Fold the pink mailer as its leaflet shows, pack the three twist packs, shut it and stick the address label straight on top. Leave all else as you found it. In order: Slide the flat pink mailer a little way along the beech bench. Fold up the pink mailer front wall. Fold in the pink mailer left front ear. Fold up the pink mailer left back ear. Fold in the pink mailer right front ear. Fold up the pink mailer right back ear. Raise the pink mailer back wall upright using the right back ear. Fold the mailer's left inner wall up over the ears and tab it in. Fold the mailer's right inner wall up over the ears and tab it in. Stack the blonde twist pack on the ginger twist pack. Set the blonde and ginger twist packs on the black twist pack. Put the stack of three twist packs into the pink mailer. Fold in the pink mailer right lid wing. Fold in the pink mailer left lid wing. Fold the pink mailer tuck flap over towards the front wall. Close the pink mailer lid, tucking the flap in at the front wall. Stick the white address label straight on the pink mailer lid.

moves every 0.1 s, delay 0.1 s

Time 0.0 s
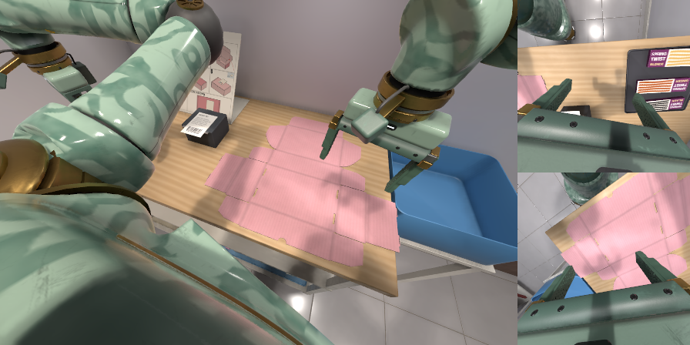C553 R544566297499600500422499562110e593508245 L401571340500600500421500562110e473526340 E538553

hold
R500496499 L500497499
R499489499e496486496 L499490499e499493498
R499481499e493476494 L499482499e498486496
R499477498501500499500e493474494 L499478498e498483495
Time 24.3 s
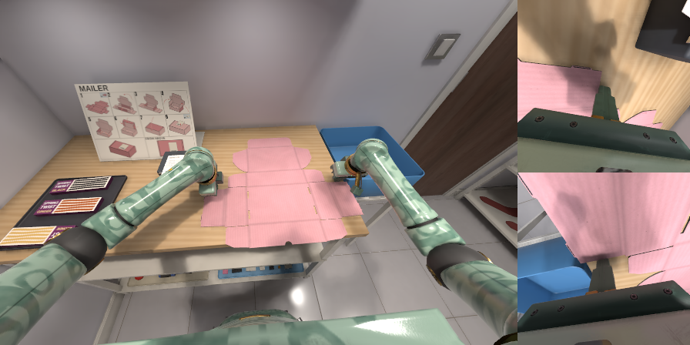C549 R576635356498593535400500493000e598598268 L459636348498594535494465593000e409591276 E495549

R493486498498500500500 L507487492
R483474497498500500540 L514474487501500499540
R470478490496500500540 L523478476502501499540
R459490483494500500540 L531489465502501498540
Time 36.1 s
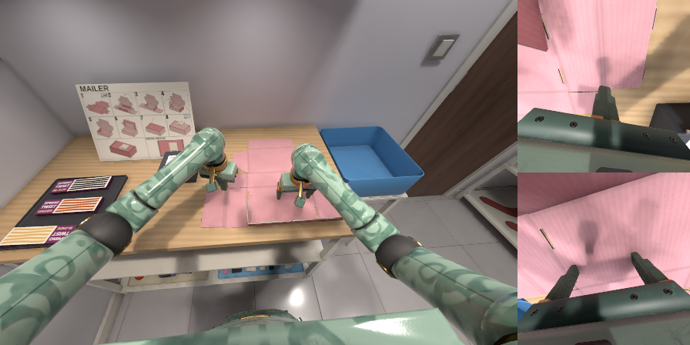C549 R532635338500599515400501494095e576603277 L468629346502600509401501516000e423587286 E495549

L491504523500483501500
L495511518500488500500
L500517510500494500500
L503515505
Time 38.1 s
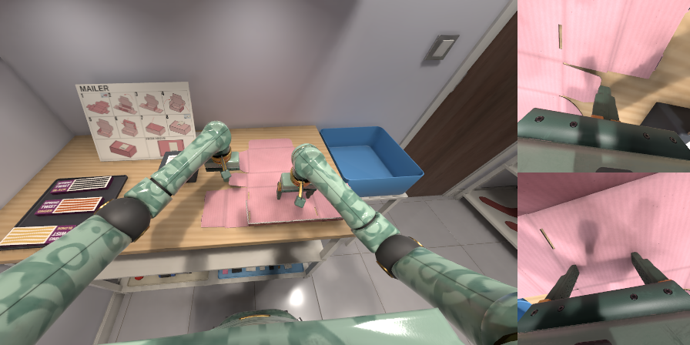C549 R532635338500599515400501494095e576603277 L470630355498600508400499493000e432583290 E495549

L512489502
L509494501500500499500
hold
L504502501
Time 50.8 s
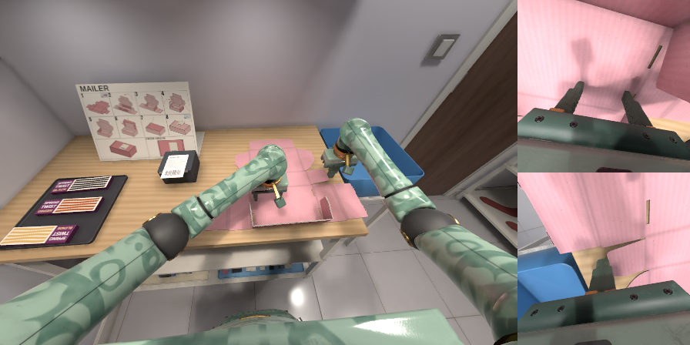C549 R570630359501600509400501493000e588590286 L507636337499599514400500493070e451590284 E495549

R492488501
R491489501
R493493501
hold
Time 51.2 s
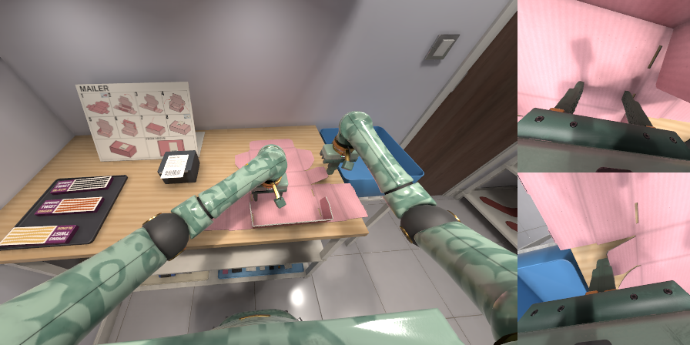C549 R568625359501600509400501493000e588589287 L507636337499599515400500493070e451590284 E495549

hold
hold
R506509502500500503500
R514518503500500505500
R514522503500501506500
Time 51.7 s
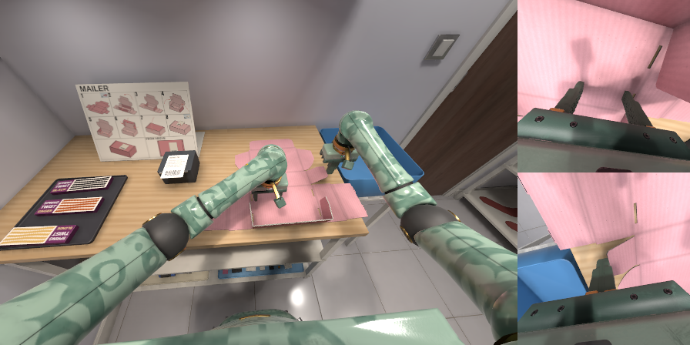C549 R569627359498600508400499493000e589590286 L507636337499599515400500493070e452590284 E495549

R509520501500500507500
R501514500500500506500
R493504500499500506500e495504498
R487491500499500509500
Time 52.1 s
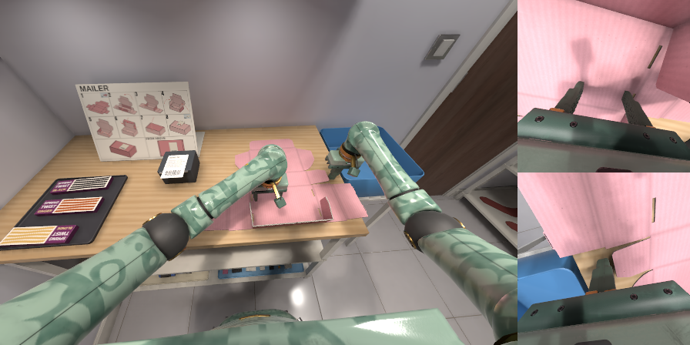C549 R572634359489599508401489493000e589591285 L507636337499599514400500493070e451590284 E495549

R484482499499499512500
R479480499501493509500
R475484499503487504500
R473490499503483500500
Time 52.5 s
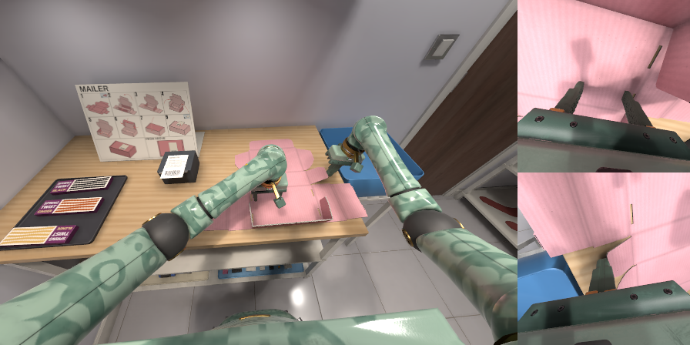C549 R565626359476597508404478486000e588590286 L507636337499599514400500493070e451590284 E495549

R477495500503482497500
R480498499504482496500
R481499499504482496500
R482500499504482496500
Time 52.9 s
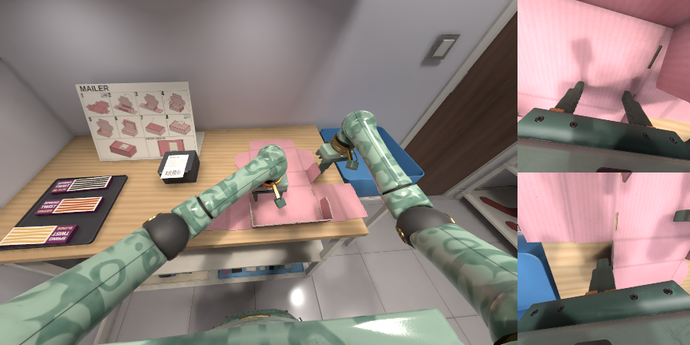C549 R556624358479598507410483461000e585590287 L507636337499599514400500493070e451590284 E495549

R483502499503482496500
R484505499503482496500
R484507500503482496500
R484510499503482497500
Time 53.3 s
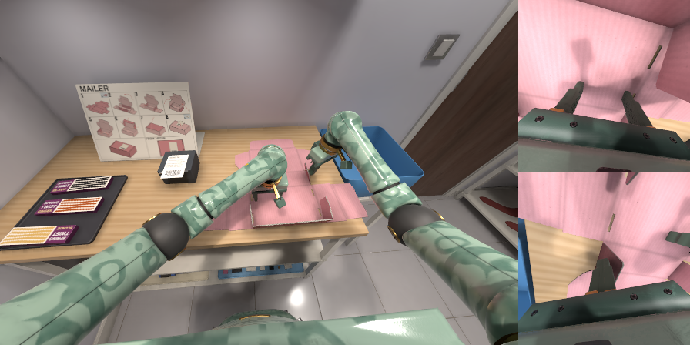C549 R549625358484598507423491437000e581591289 L507636337499599514400500493070e452590284 E495549

R484513499503482498500e487506498
R485516499503482498500e487507497
R488516499502483499500
R493511500501490499500
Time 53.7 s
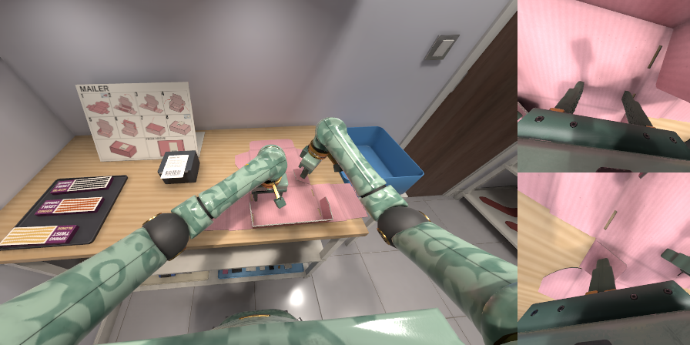C549 R542631357485599507442497418000e576593288 L507636337499599514400500493070e452590284 E495549

R498505501501497500500
hold
R501500501500500500500
hold
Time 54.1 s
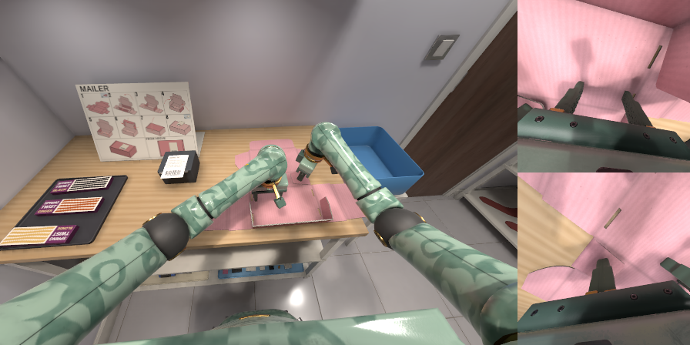C549 R541633357485599507447498415000e576594288 L507636337499599514400500493070e452590284 E495549

hold
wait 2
R500501500
R500502500
hold
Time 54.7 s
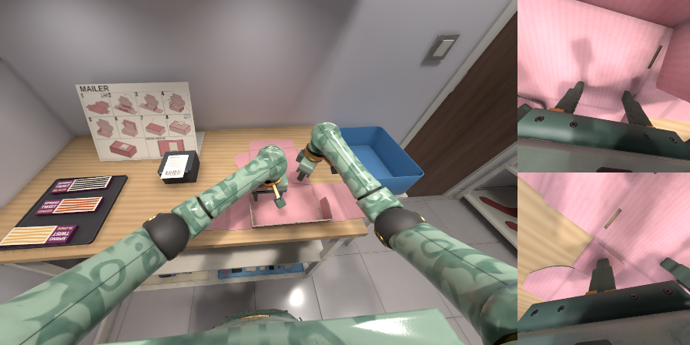C549 R541633357485599507447498415000e576594288 L507636337499599514400500493070e452590284 E495549

hold
hold
R505492501501493499500
R510483501501486497500
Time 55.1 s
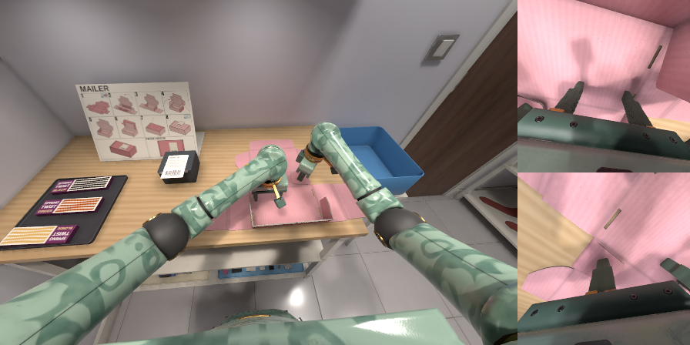C549 R542632357486599507451499413000e577593288 L507636337499599514400500493070e452590284 E495549

R516481502502483497500
R520484503502482497500
R524490503502482497500
R525494503501483497500
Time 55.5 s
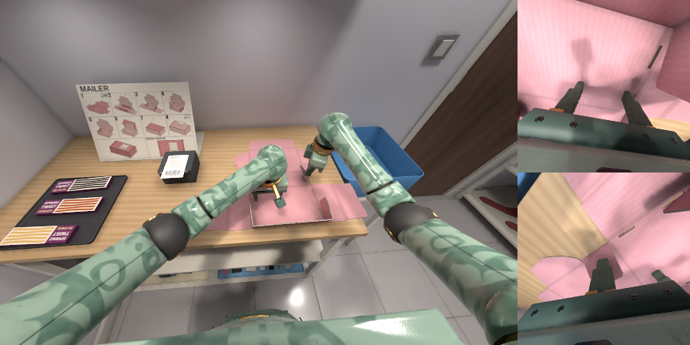C549 R550625357489599507475504403000e582590289 L507636337499599514400500493070e452590284 E495549

R520496503500487498500
R511498502500490499523
R506500502499492499500
R502501501498494499539
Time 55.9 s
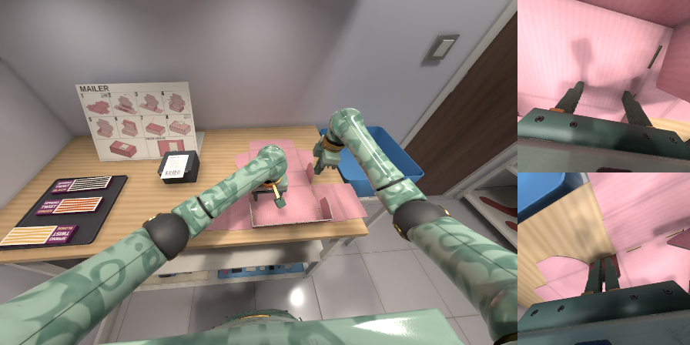C549 R556624358490599505492504400023e584588290 L507636337499599514400500493070e451590284 E495549

R500500501498495499500
R501500501499495500522
R501500501499494500500
R501500501498494500537
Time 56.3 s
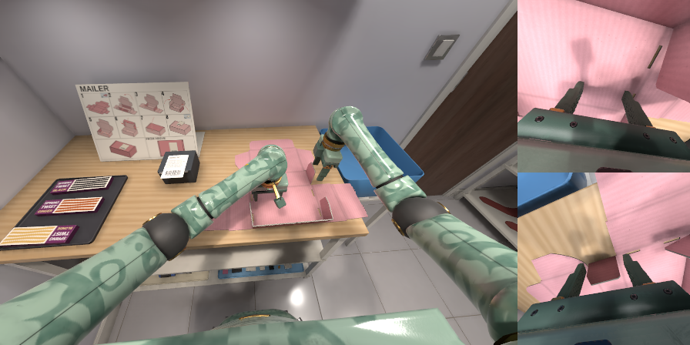C549 R556624358491600502500502400067e584587291 L507636337499599514400500493070e451590284 E495549

R501500501498494500500
R499500501499495499500
R490500499
R481501496500499500500
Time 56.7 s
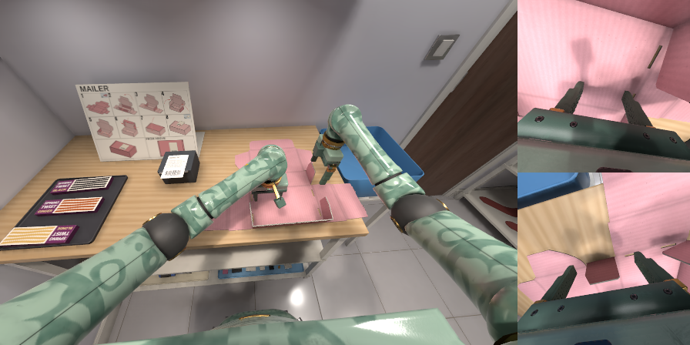C549 R554623358492600500507500400105e583586292 L507636337499599514400500493070e451590284 E495549

R486502490e497508495
R496500484499500500500
R502492481497500500500
R502485478495500500500e523489499
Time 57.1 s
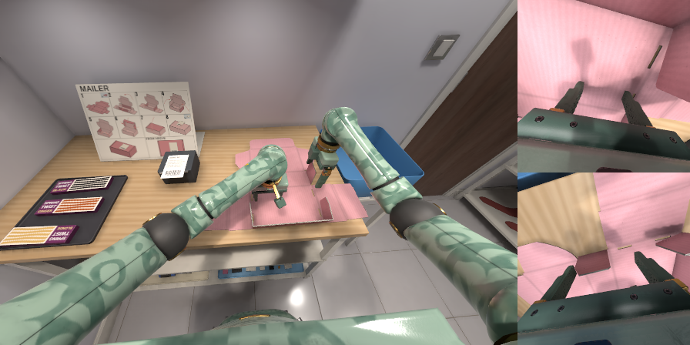C549 R551621352492600499507500400106e585588290 L507636336500599514400500494070e452590284 E495549

R503484473492500500500e529480502
R504487470490500500500
R503493468491500500500
R503501468495500500500
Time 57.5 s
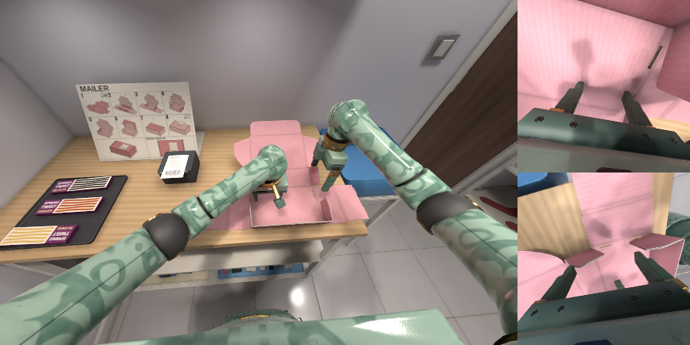C549 R552614341492599492507493401105e596581289 L507636336500599514400500495070e452590284 E495549

R503509473502500501500
R503514480507500501493
R502514489505500501500
R500512496499500500488
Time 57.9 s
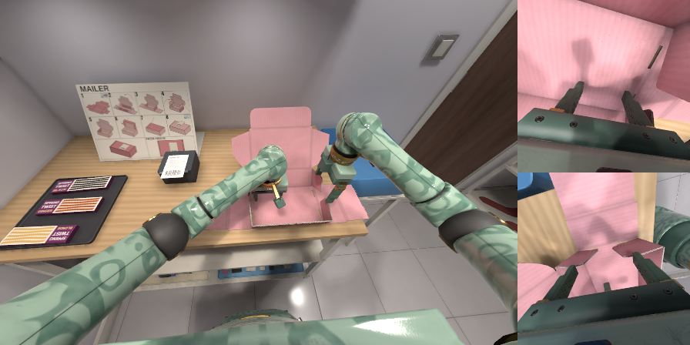C549 R553616333491600503508504400098e602585281 L507636337499599514400500495070e451590284 E495549

R500512499
R500513499496500500481
R500515499
R499515499496500500491e493509497
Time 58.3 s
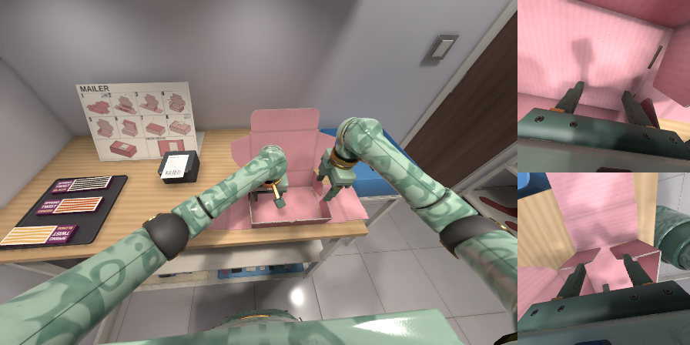C549 R553617332491600503507503400068e602586280 L507636337499599515400500495070e452590285 E495549

R499517499
R500517500
hold
R500516501
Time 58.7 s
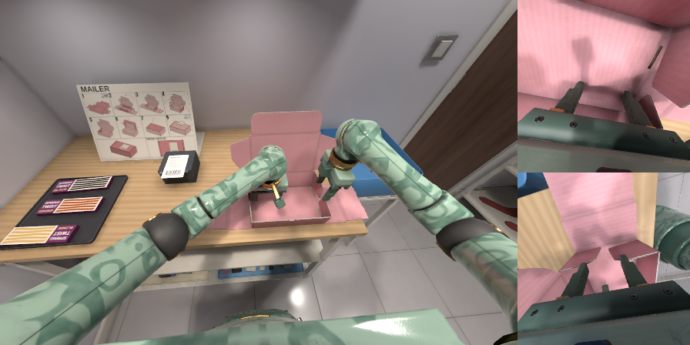C549 R552618332491600502507503400057e601587280 L507636337499599515400500495070e452590285 E495549

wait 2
R500517501499500500497
R501518501501501500475
R502520500502501500500
R502520500501501500500
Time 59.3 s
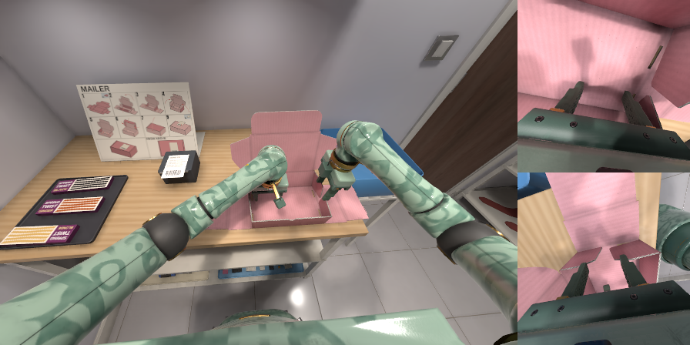C549 R553618333491599508506508401057e602589278 L508636337500599515400500495070e452590285 E495549

R502520499499500500500
hold
hold
hold
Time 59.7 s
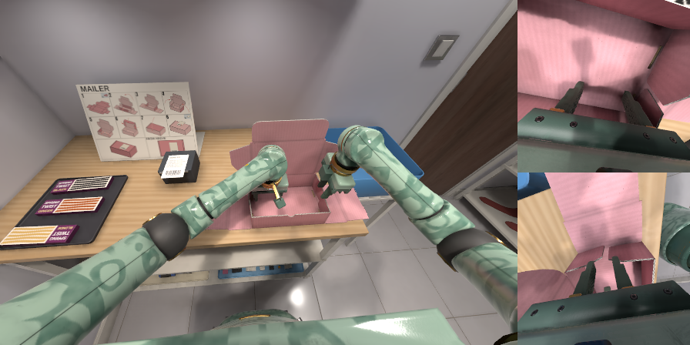C549 R553620332491599509506510401031e602591276 L507636337499599515400500495070e452590285 E495549

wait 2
R501513500 L497490498
R500514500 L495469494500499500460
L493454492501500500460
L487455490501500500460e485493508
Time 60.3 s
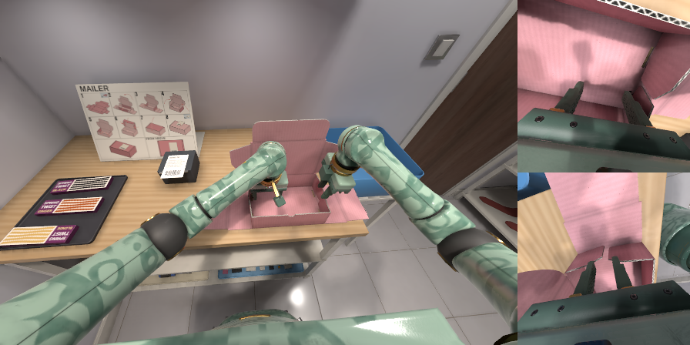C549 R553620332491599509506510401030e602591276 L506627334499599515400500494052e449590285 E495549

L473469492501500501463e465488513
L459485494e447486512
L450498495500500500500e445493503
L448504496e449502491
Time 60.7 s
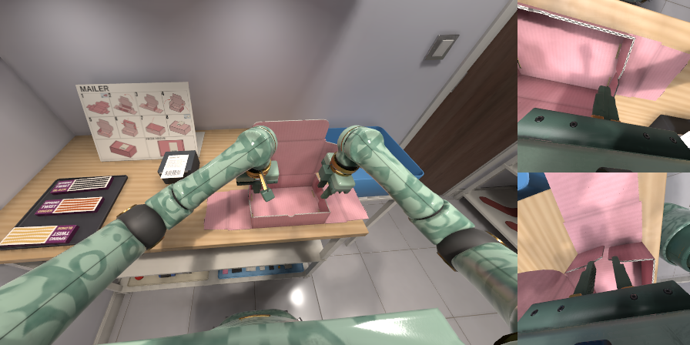C549 R553620332491599509506510401030e602591276 L493616331499598518400500494000e431586288 E495549

L449510497e457508484
L451515497499500501500e461511479
L452519498e465512476
L452520498e467511473
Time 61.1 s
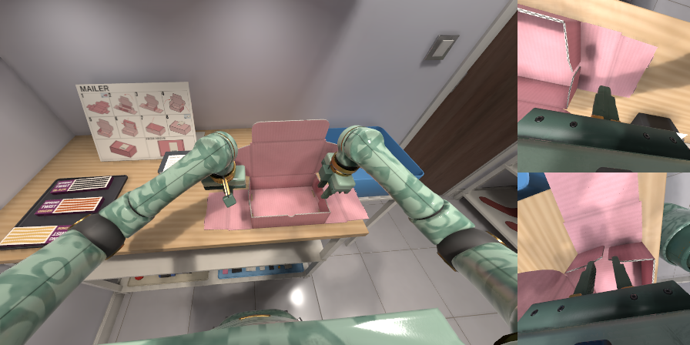C549 R553620332491599509506510401030e602590276 L471620329499598518400500494000e413590280 E495549

L452521498e469510471
L455521498
L470523499
L486524501
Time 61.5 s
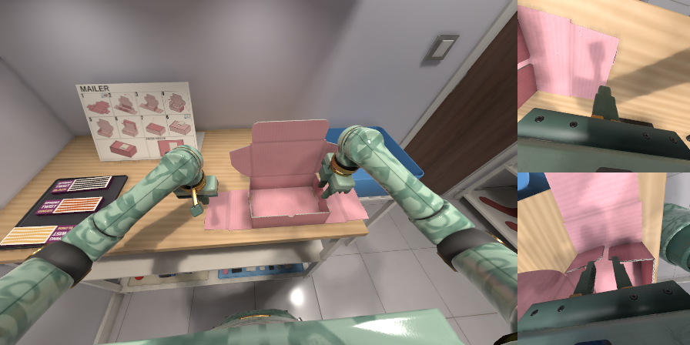C549 R553620332491599509506510401030e602591276 L452629328499598518400500494000e402594269 E495549

L497518501
L502511501
R500514500498500500500 L504508501
L504507502
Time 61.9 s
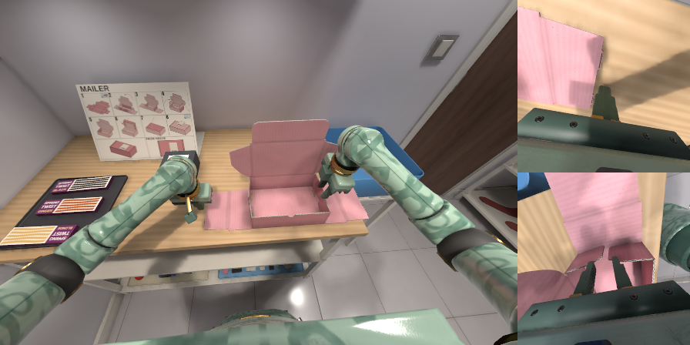C549 R553620332491599509506510401030e602591276 L450636328499598517400500494000e403596267 E495549

L506504502
L509502502
L511502502
L511502503
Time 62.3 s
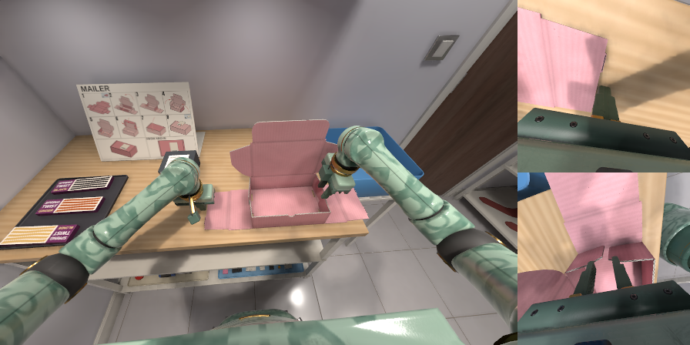C549 R553620332491599509506510401030e602591276 L452636328498598517400499494000e405597268 E495549

hold
L509502502
hold
hold
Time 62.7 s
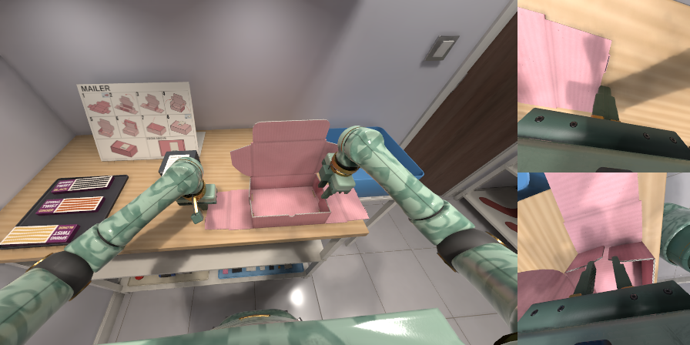C549 R553620332491599509506510401030e602591276 L453636328497598517400498494000e406596268 E495549

L506497502
L504492502
L505486502
L508484502
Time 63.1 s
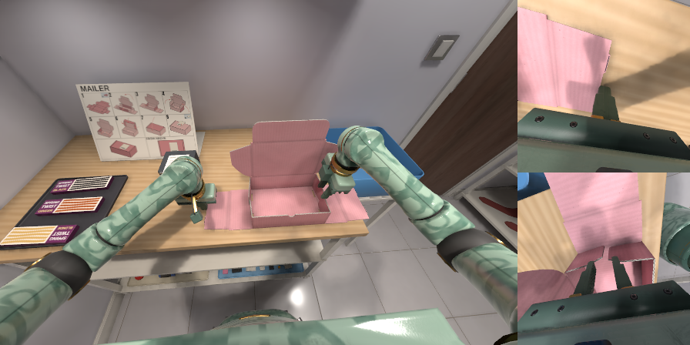C549 R553620332491599509506510401030e602591276 L453634328497599517400498494000e405595269 E495549

L510484502
L512484502
L514485503
L515488503e507498508
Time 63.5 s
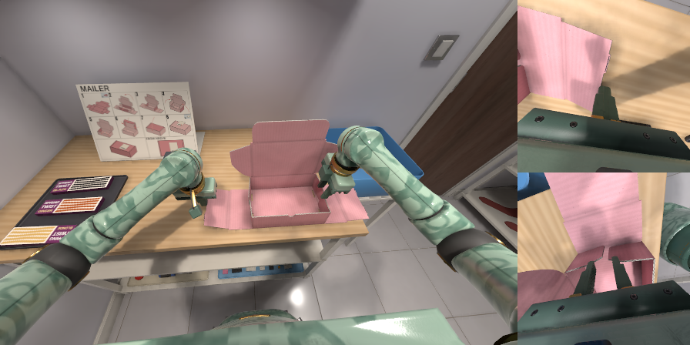C549 R553620332491599509506510401030e602591276 L455627328498598517400499494000e405592273 E495549

L511493502e506501504
L507498502
hold
hold
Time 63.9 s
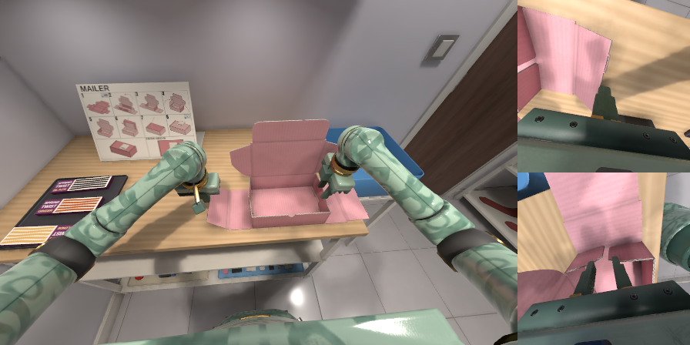C549 R553620332491599509506510401030e602591276 L457624328498598517400499494000e406592274 E495549

L493511501500500497500
L484521500500500495500
L484527500501500493500
L491525501501500493500
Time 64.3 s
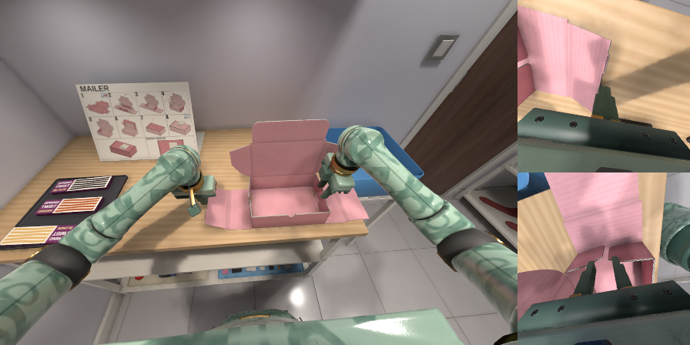C549 R553620332491599509506510401030e602591276 L453630328502598517400503494000e403596267 E495549

L499517502501500494500
L507505502500500494500
L513491502500500492500
L517481502501500489500
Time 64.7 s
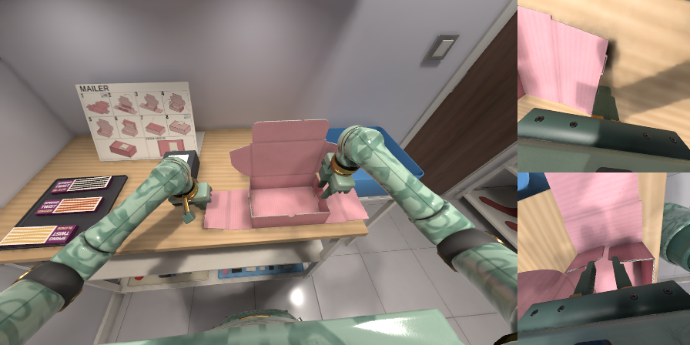C549 R553620332491599509506510401030e602591276 L453635328512598518401513495000e402598264 E495549

L522474503501500488500
L527472503500500489500
L530472503500500490500e509498511
L529473504501500491500e511498511
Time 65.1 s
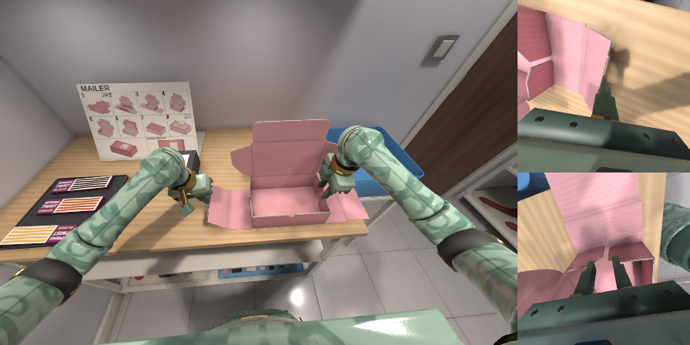C549 R553620332491599509506510401030e602591276 L461623328527595519404528495000e403596267 E495549

L525476504501499490500e508499507
L523481503501499487523e507503502
L521489503501500485500e507510492
R501514500498500500503 L518496503502500483532e508516484
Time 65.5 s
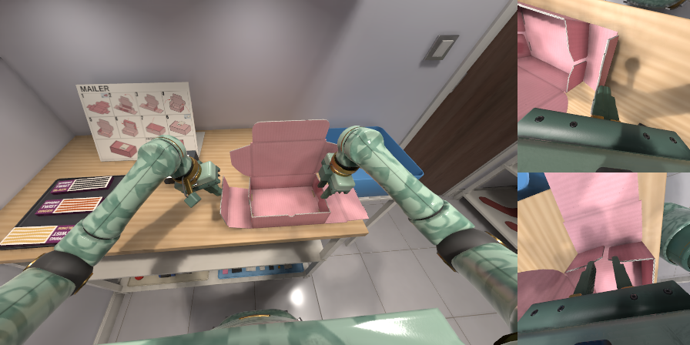C549 R553620332491599509506510401031e602591276 L471614329542589520410544495022e406597268 E495549

R501513500 L517501503503498482500
R500512499497500500504 L519505502504498482521
R500510500 L526508503505497483500
R500510499496500500503 L533510503505497485510
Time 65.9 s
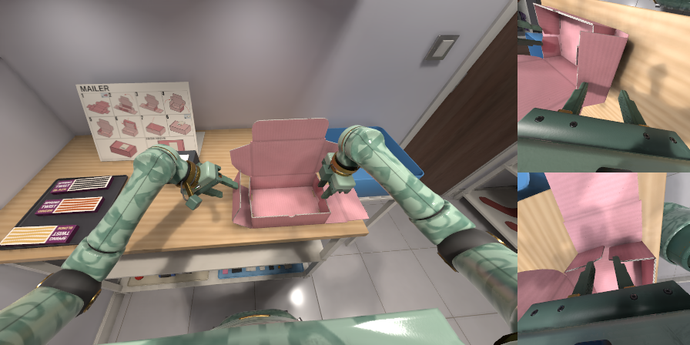C549 R553620332491599509506509401033e602590276 L479614329563574525425566496062e412606258 E495549

R500509499 L536509503504496491500e531518485
R500508500497500500504 L535508502504496498486e531512493
R500507500 L529507502503497506500e525505502
R500507500 L521506502502498512496e519500509
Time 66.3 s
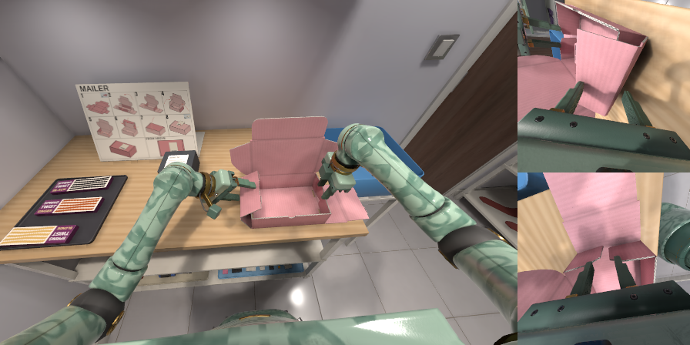C549 R553619332491599507506507400038e602589277 L493617330568565533432573496059e423611255 E495549

L512506501501498516500e515497514
L505506501500499518500e512494516
L503506501500500519500
R500507500498500500500 L502507501500499519497
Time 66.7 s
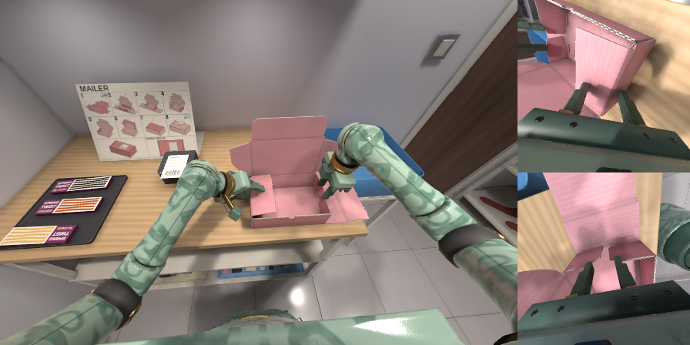C549 R553619332491599507506507400038e602589277 L497619330551578536417556495055e429608262 E495549

L501509500501499520500
L502509500502499520500
L500509501502499519500
L499510502503499519494
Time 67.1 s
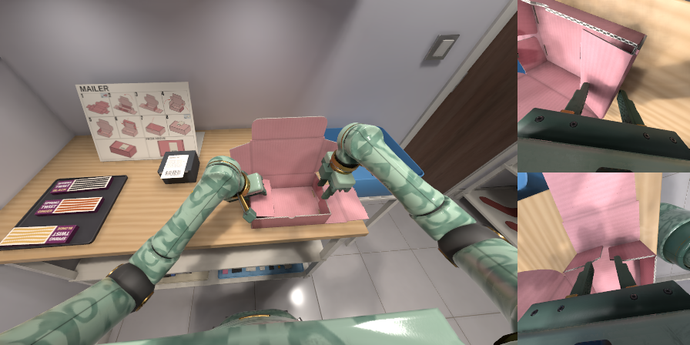C549 R553619332491599506506507400038e602589277 L497622330526588539405531495052e436606266 E495549

L498512504506499518500
L497516507509498516490
L495516509510499513488
L495514509509500510493
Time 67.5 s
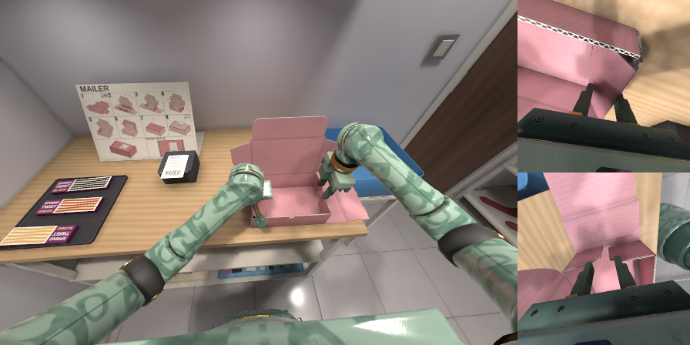C549 R553619332491599506505507400038e602589277 L496627332503587549400507494034e439605268 E495549

L495509506505500506500
L494504502502500502479
L492501501
L495500501
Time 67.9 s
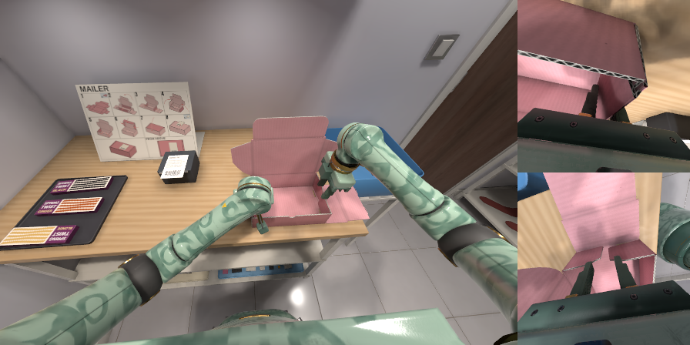C549 R553619332491599506505507400038e602589277 L494630334498584555400501495012e437605268 E495549

L495500501500499501500
L495501500500499501497
L496504500
L497508501
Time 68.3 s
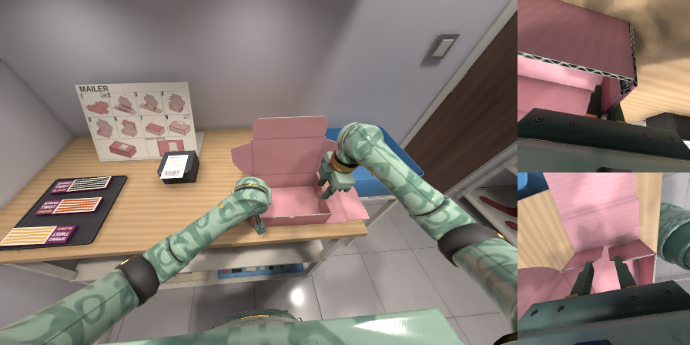C549 R552619332491599506506507400038e602589277 L493630334498584555400501495010e436606267 E495549

L497513501
L497517501
L497520501
R500508500 L497519501
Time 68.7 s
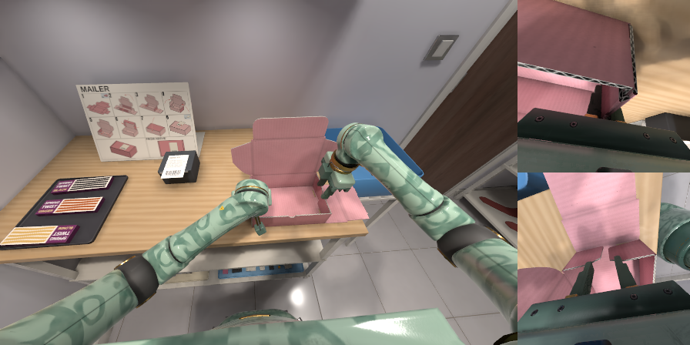C549 R553619332491599506506507400038e602589277 L493632334497583556400500495009e436606268 E495549

L497519500
Le494500501
hold
hold
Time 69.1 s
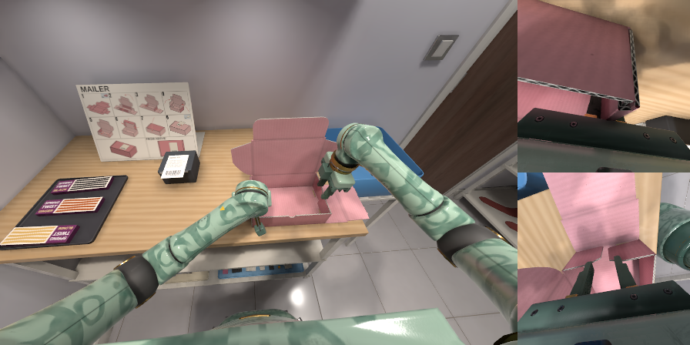C549 R553619332491599506506507400038e602589277 L493633334498584554400500495010e435605268 E495549

R504493501498505500500 L497512501
R508480501498511501497 L497509502
R513481502500516501500
R516492502500518501493e512493494
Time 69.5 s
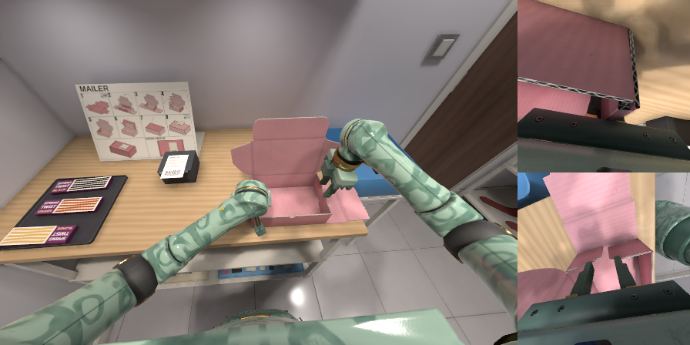C549 R555614332491599506495506400035e606584278 L493633333498584554400500495009e435605268 E495549

R518500502499519501500e511498490
R519502502500520501493e512498489
R520502501500519501500e512497488
R520502501500519502493
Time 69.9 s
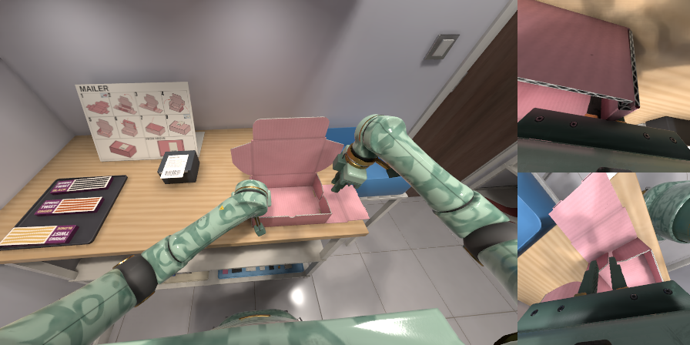C549 R563613332491599509466506406021e611583273 L493632333498584554400500495009e435605268 E495549

R519502501500519502500
R519502502500519501495
R519503502500519501500
R519505502500519501492
